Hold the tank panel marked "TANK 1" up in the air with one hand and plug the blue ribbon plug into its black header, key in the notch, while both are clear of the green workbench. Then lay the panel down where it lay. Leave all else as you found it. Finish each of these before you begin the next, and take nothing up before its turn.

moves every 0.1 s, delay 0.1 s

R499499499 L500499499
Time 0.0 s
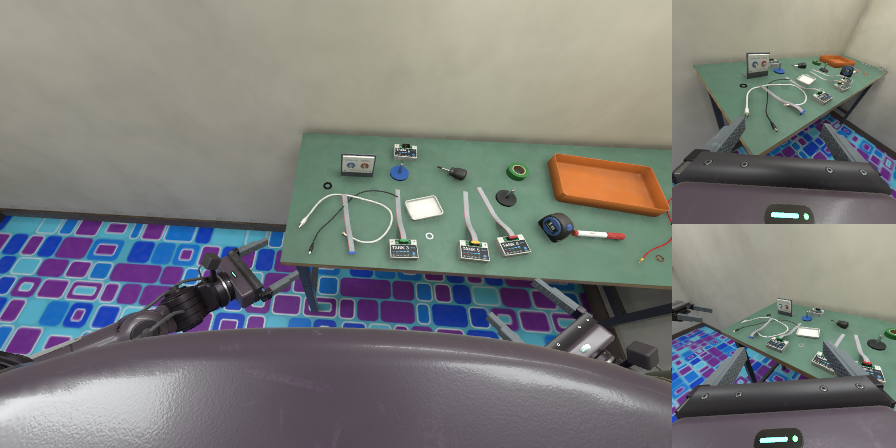C560 R583629284450526583585497552110e631538229 L469650313571534562568490427110e377578229

B504502498
B516508492
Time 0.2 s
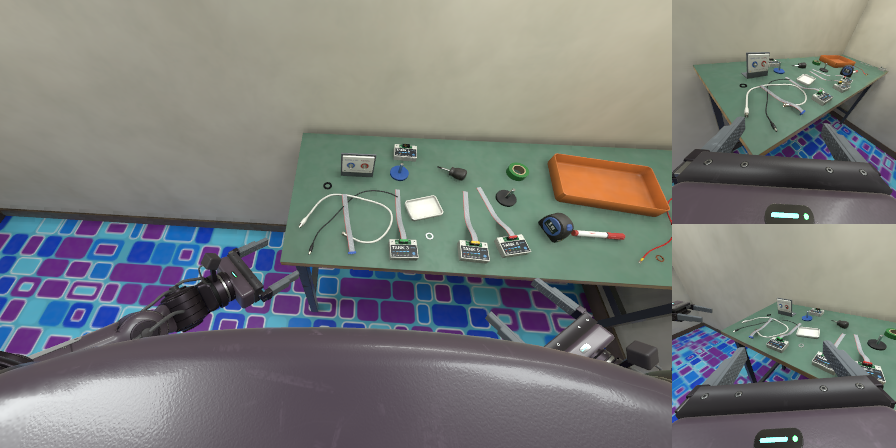C560 R583629284450526583585497552110e631538229 L469650313571534562568490427110e377578229

B530514485
B540519480
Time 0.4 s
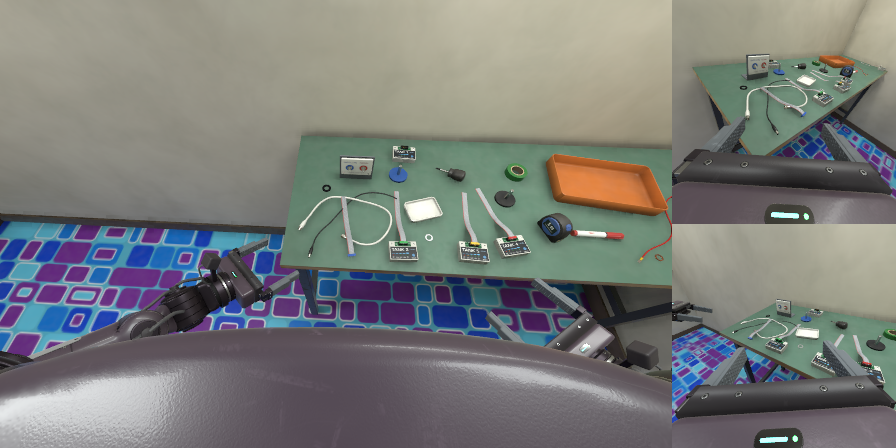C560 R583629285450525583585497552110e630538232 L469649314571534562568490427110e376578232

L496503506 B545521478
R499500503 B543520479
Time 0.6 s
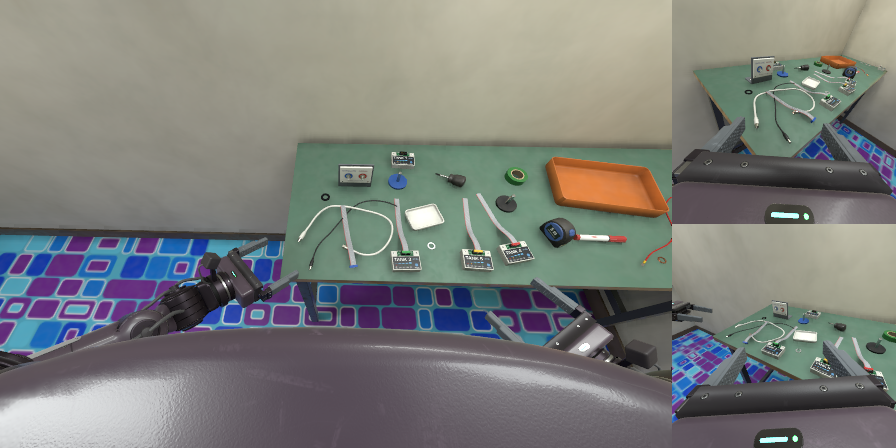C560 R583629285450526583585497552110e631537229 L469650313571534562568490428110e377578229

R501500498 B534516483
B520509490
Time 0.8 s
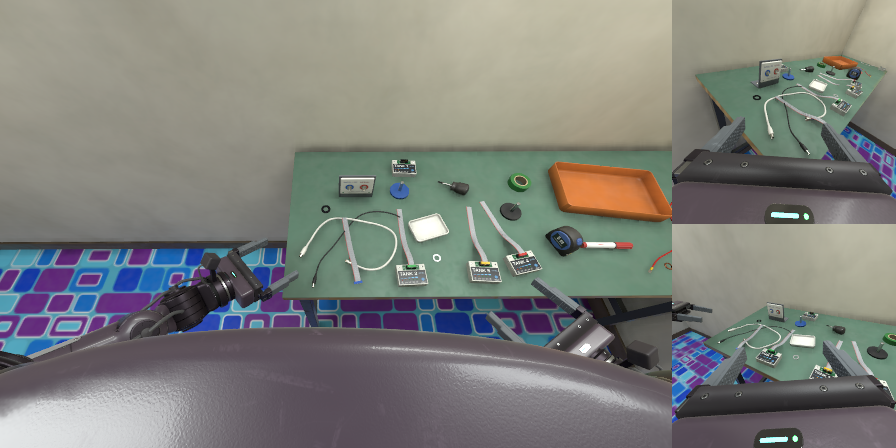C561 R584629283450526583585497552110e633537226 L470650312571534562568489428110e378578226

L503497493
hold
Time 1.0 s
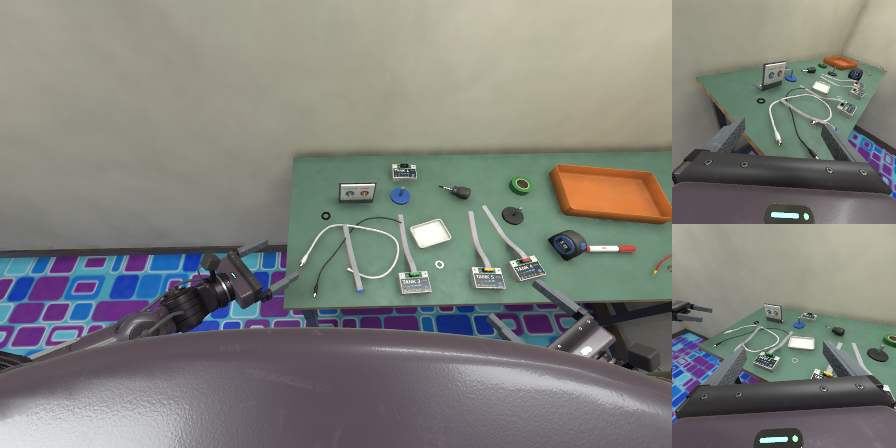C561 R584629282450526583585497552110e632537226 L470650311571534562568489427110e378577226

hold
hold
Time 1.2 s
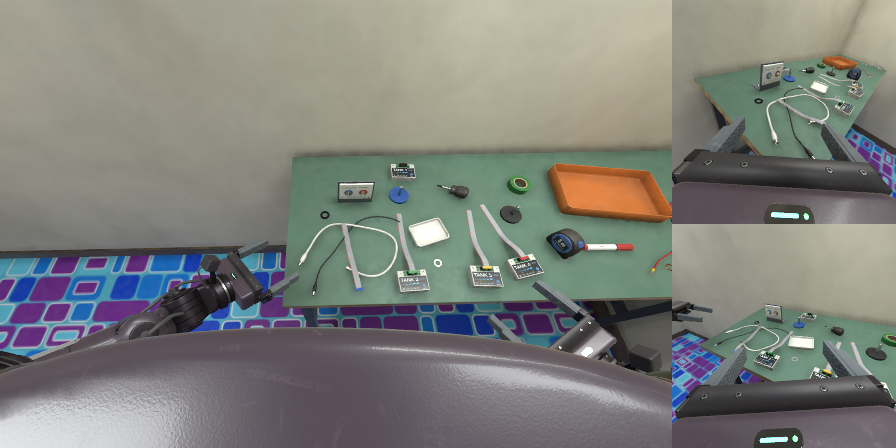C560 R583629284450525583585497552110e631538230 L469649312571534562568490427110e376578230

hold
hold
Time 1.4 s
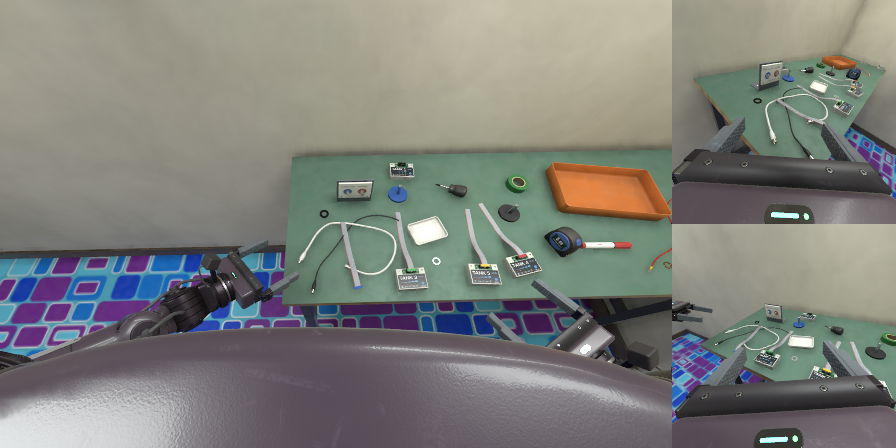C560 R583629284450526583585497552110e631538229 L469650313571534562568490427110e377578229

hold
hold
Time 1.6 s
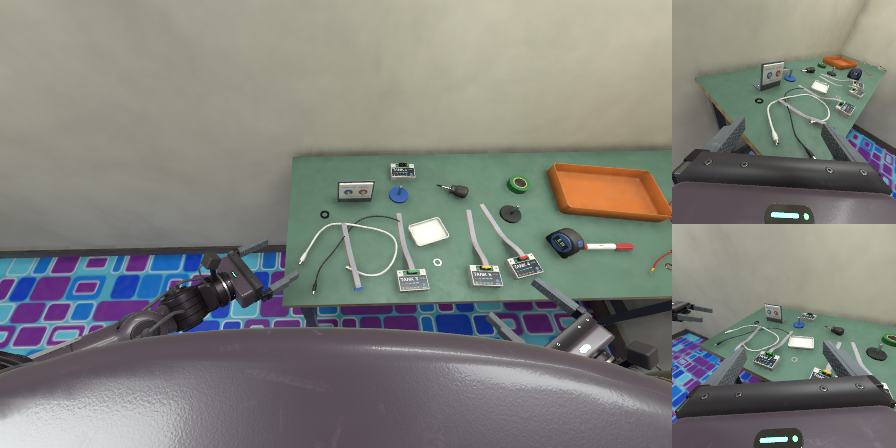C561 R583629284450526583585497552110e632538228 L469650313571534562568490428110e377578228

hold
hold
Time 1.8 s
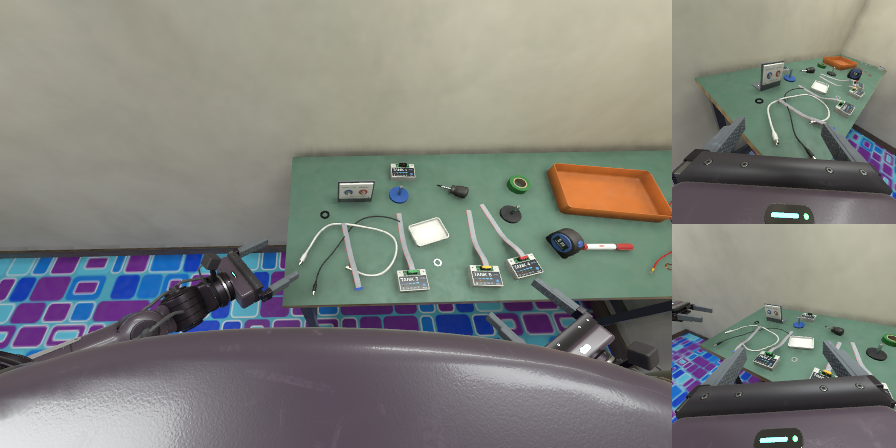C560 R583629284450526583585497552110e631538229 L469650313571534562568490427110e377578229

R496503513498502500500 L504499500501507502460
R492507528496504499500 L510499501502514504460
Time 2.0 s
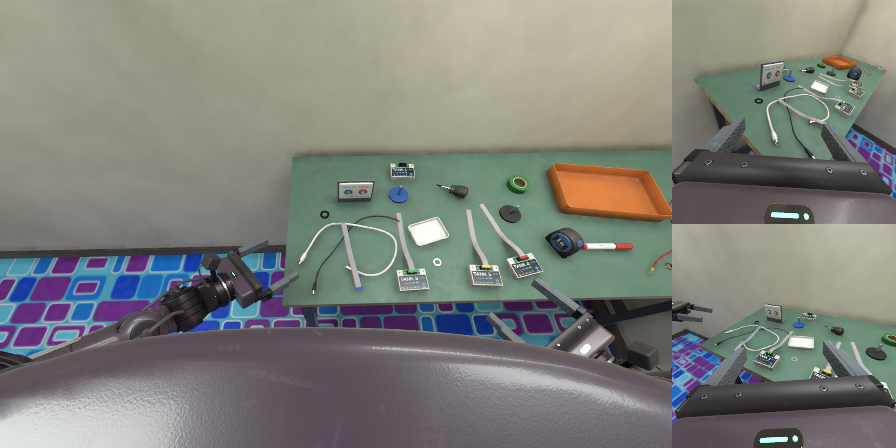C560 R583630287451527583586497551110e631538229 L470650313573534559565491425110e377578230

R489510539495505499500 L513499501503518506460
R488512544494506498500 L515499500504522508500
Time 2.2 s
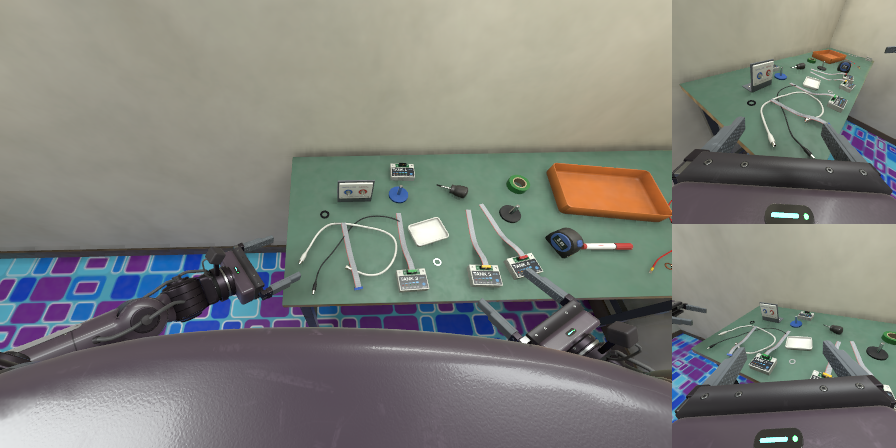C560 R581632295455530584588499548110e632539230 L473649313579536550555496416110e377579233

R488512546493506498500 L516499499504524509500
R488512546493507498500 L516499498504525508460
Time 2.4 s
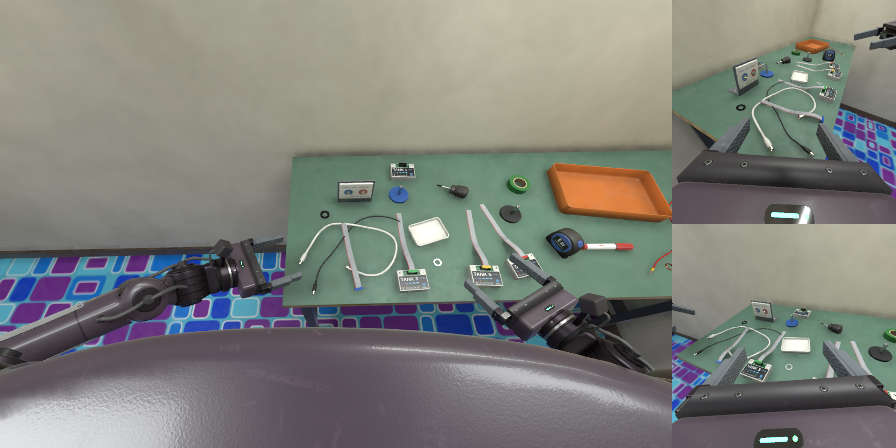C561 R578635305459535584590500544110e632542231 L477649313584541536539502408082e377580238

R487511546493507499500 L515499499504525508460
R487511546493507499500 L515498499504525508473
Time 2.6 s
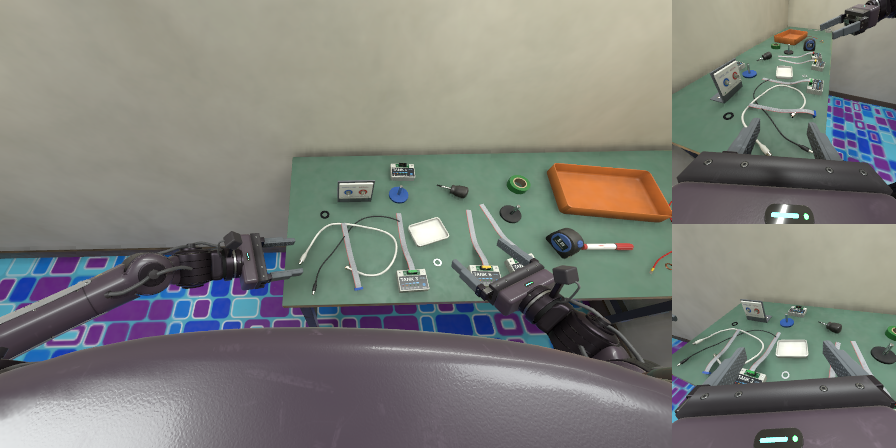C561 R575638316464539584592501539110e632547234 L480649313587545521521506402053e379583244

R488512546493507498500 L514498499504525509500
R488512545493506498500 L514499499504525509500
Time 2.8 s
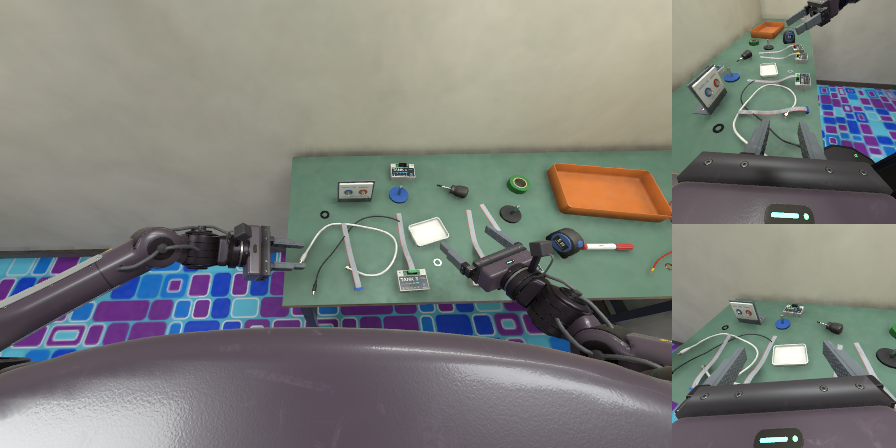C561 R572641326469544584594502534110e632553238 L484649313586550506501510401041e382586252

R488511545493506498500 L514499499504525508500
R488511545493507498500 L513499499504524508500
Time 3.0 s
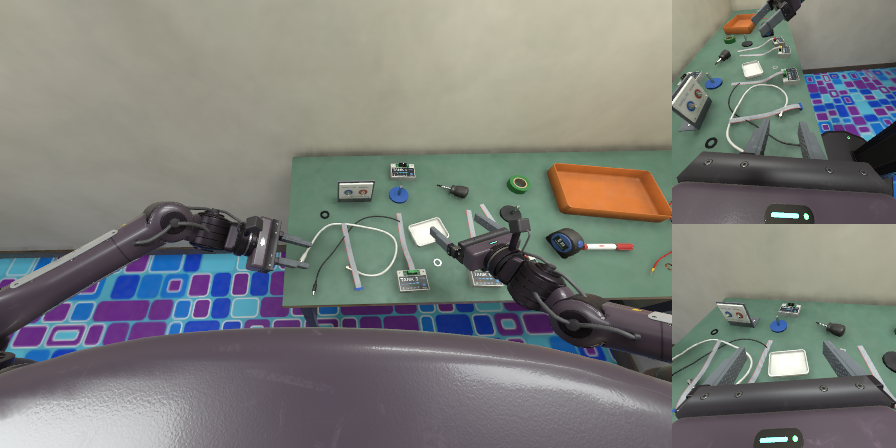C561 R569643336473549583595502530110e631558242 L487649313583555492482513403041e386588260

R489510541494506499500 L512499499504522508500e523500544
R490509537495505499500e490518530 L511498498503521507500e518483548
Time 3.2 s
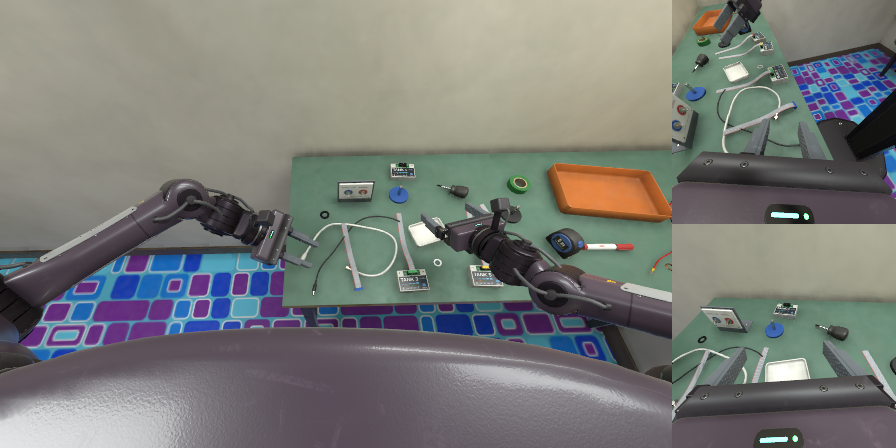C561 R567646346477553582597503525110e629564248 L489649313577560480465515408041e391588269

R490509534495505499500 L510498499503520507500e516467553
R490508535494506499500 L508499501504519507500e519458553
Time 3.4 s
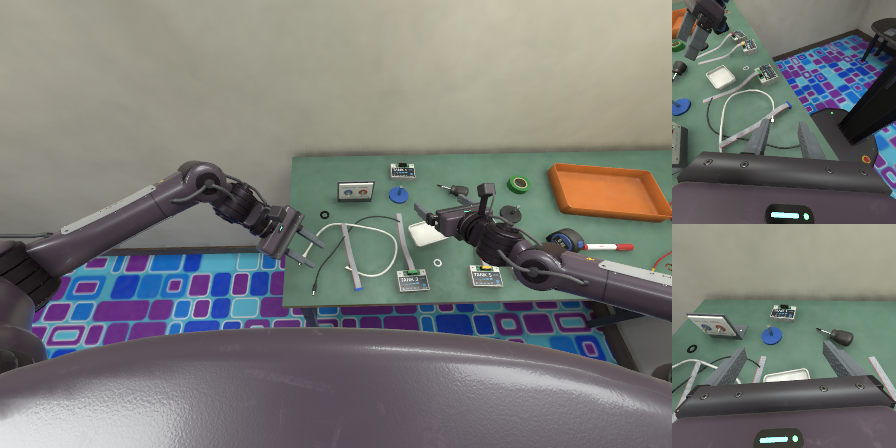C561 R565648354481556581598503521110e627567255 L492649313570564470450514414041e394581281

R490509536494506498500 L508499501504519507500e526454551
R489509540494506498500 L509499501504521507500e537450550
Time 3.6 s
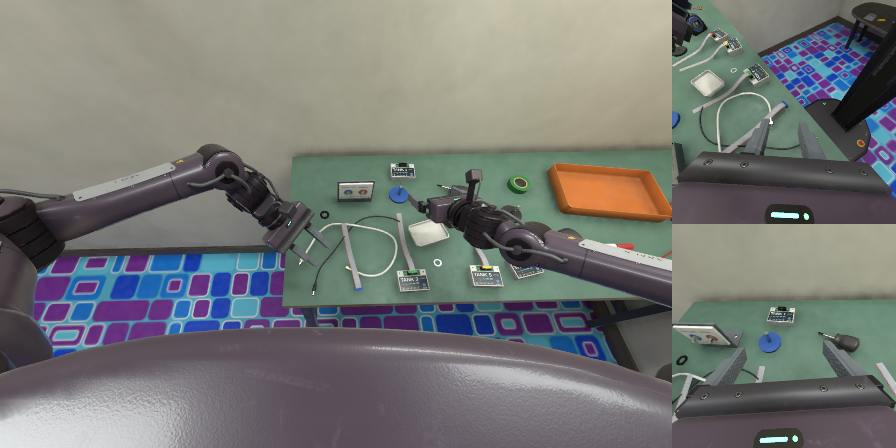C561 R563650362485560579599503516110e623571261 L494649313562569462438514423041e399571291

R488511543494506499500 L509499501504523508500e549447548
R487512544493506499500 L508499502504524509500e559447540
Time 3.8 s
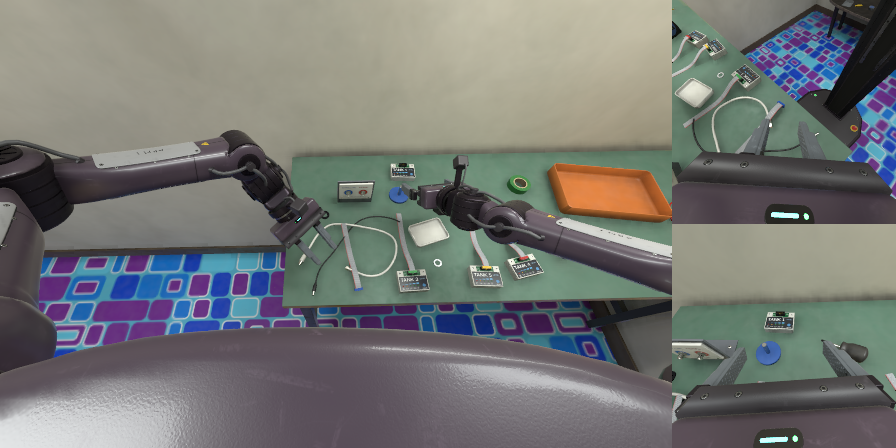C561 R560653372489564576599503512110e618575269 L496649313551573454424512436041e409560302

R487511544493506498500 L508499502505525509500e567449531
R487509544494507498500 L508498502505524509500e569456521
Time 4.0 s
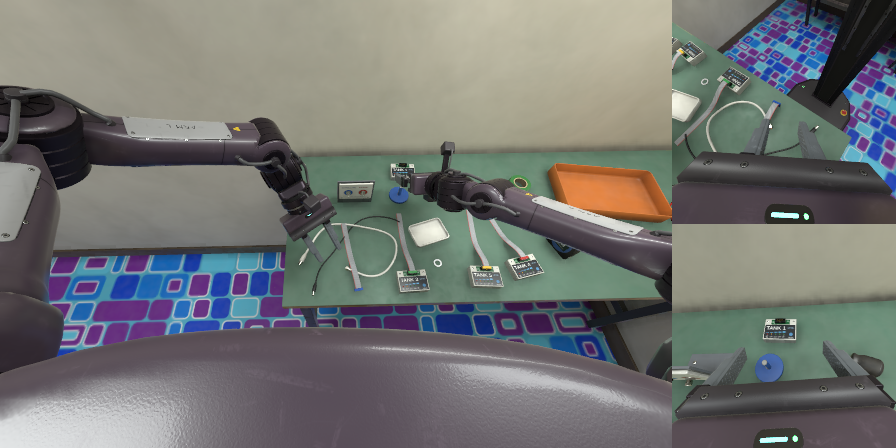C561 R557656382494568573600502507110e610578277 L498649314536578448413508452041e423549308

R488510542494507499500 L507498503504522508500e568464511
R489509535494505499500 L506498502504519506500e557476503
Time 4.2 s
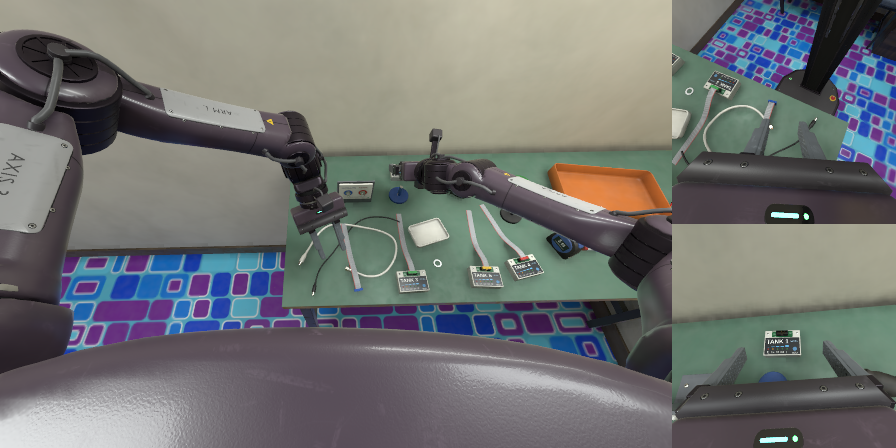C561 R555659392498571570600501501110e601581285 L500648315522581446406504467041e438540311

R491505527496504499500 L504499502503515505500e545486499
R494502514498503499500 L502499500502508503500e528492498
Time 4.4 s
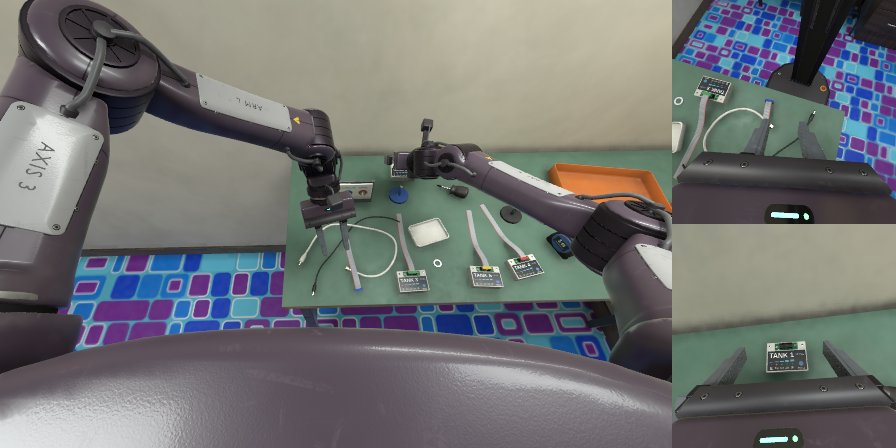C561 R553660398501574567600501498110e593582290 L501648315512583445402501479041e447536311

hold
L499499497500500500500
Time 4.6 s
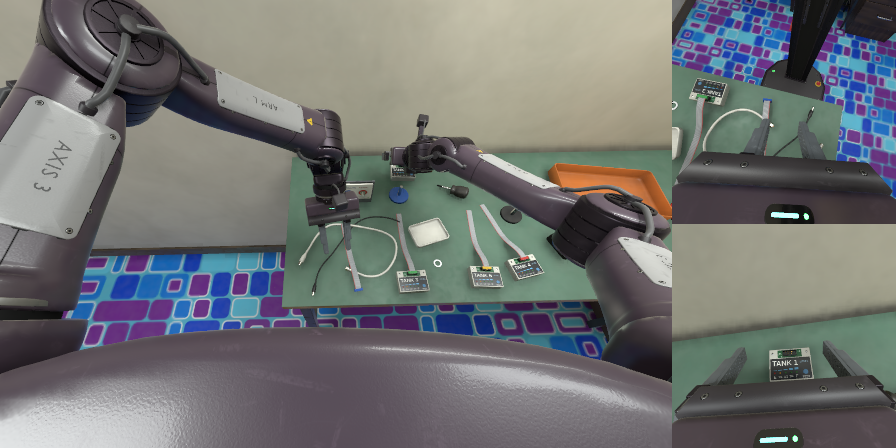C561 R552661400502574567600500497110e591582291 L502648316510584446402500481041e450535310

L499500498
R499500499
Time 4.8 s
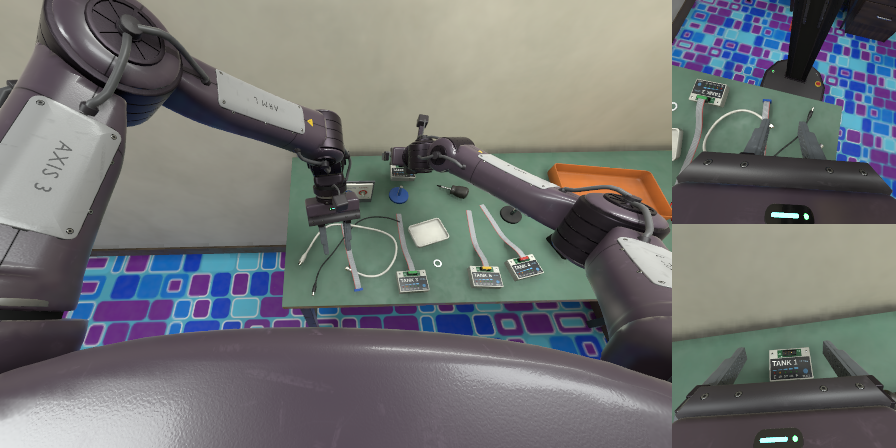C561 R552661400502574567600500497110e592582292 L502648316510583446402500481041e450535311

hold
R499499499
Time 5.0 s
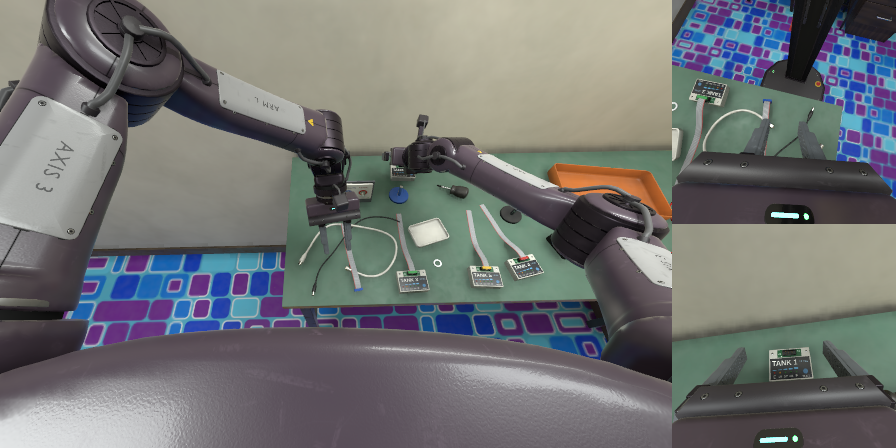C561 R552661400502574567600500497110e591582292 L502648316510583446402500481041e450536310

hold
R500497498 L498499498
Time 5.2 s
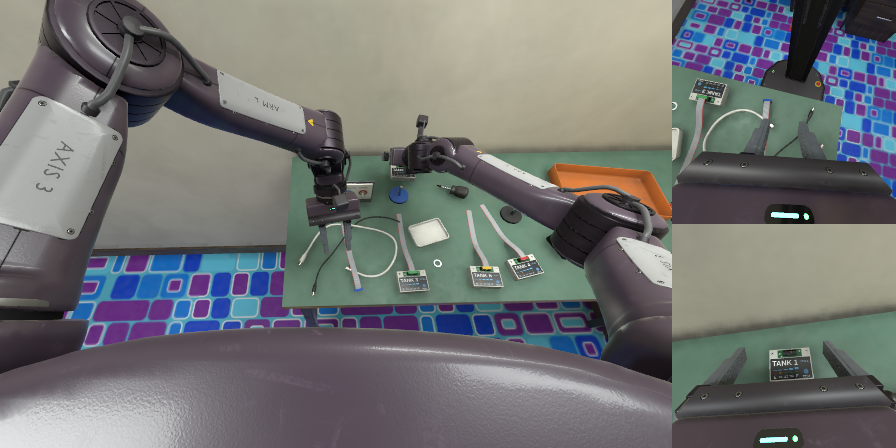C561 R552661400502574567600500497110e591582291 L502648316510583446402500481041e450535310

R499497498 L498499497
L498499498
